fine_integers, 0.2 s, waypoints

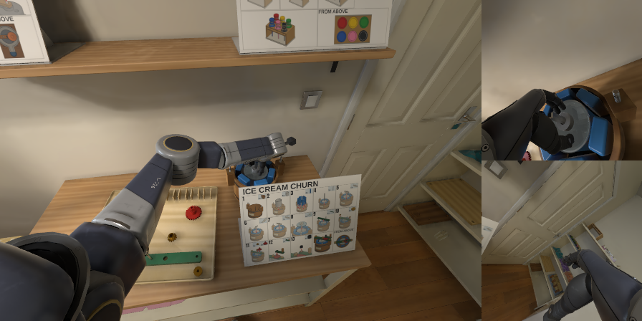R 357 -402 1279, 26 -33 -91, 89 -29 36, 96, tips 15 -12 123, 21 106 124, 4 106 125, -13 107 122, -28 104 102. L 676 115 1008, -1 -1 -100, -71 -70 1, 49, tips 15 -15 124, 24 -80 125, 7 -78 125, -10 -41 59, -22 -40 54. Base. Camera 113 21 1599, 69 20 -69, 28 -96 0
35723,-40226,127911,22313,15382,390,9600,1494,-1203,12306,2111,10564,12424,395,10632,12533,-1254,10668,12163,-2815,10435,10223,67588,11545,100798,28883,-12065,-140,4895,1503,-1505,12423,2406,-7971,12527,660,-7831,12518,-963,-4117,5927,-2182,-4041,5366,0,0,0

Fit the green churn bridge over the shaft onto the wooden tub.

35695,-40164,127943,22321,15389,456,9600,1492,-1200,12307,2112,10562,12425,393,10631,12533,-1256,10665,12164,-2816,10434,10224,67467,11618,102987,28764,-11960,-177,5094,1515,-1401,12420,2405,-7973,12529,657,-7907,12516,-962,-4037,6496,-2089,-3938,5877,-1,0,7
